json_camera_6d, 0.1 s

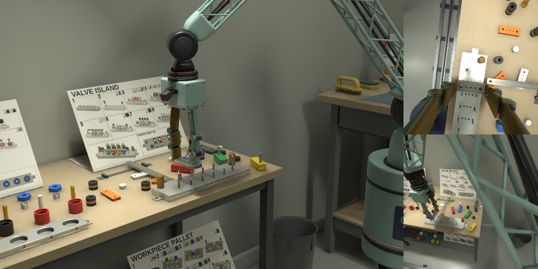R -51 67 1577, 2 96 28, -65 -20 73, 75. Base. Camera 621, -2 -96 -28
{"arm": {"position": [-0.051, 0.067, 1.577], "rotation": [-0.758, 0.195, -0.622, -0.652, -0.202, 0.731], "gripper": 0.075}, "base": [0.000, 0.000, 0.000]}

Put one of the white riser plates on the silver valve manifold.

{"arm": {"position": [-0.050, 0.092, 1.586], "rotation": [-0.759, 0.200, -0.619, -0.651, -0.206, 0.731], "gripper": 0.065}, "base": [0.000, 0.000, 0.000]}
